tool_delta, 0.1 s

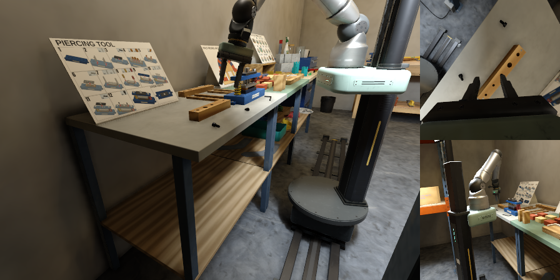R 64 89 749, -22 97 -10, -95 -23 -20, 46. Base. Camera 1020, -1 38 93, 100 3 0

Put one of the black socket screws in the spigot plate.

R538521523505502473500 B500500500
